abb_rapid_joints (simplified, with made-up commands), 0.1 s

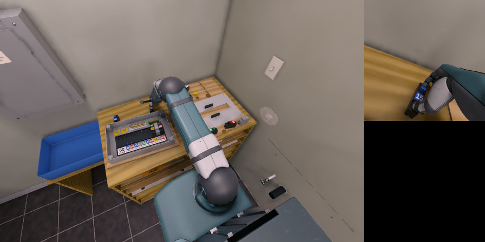R joints -2 67 75 -1 24, 766 50 60, 8 25 -97, 95 -30 0, 27, tips 15 17 125, 15 74 126, 6 43 74. Torso joints 748. Base. Head -24 54. Camera 7 143 870, 54 -24 -81, -41 -91 0
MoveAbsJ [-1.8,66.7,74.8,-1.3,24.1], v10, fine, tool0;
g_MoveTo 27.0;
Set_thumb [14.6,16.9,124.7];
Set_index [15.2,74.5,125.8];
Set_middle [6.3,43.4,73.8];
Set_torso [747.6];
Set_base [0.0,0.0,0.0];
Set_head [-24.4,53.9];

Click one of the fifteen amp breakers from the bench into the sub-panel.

MoveAbsJ [-1.8,66.5,75.0,-1.2,24.2], v10, fine, tool0;
g_MoveTo 11.3;
Set_thumb [14.7,27.9,122.7];
Set_index [15.9,63.7,123.7];
Set_middle [6.3,43.4,70.8];
Set_base [-0.1,0.0,0.0];
Set_head [-24.3,53.9];
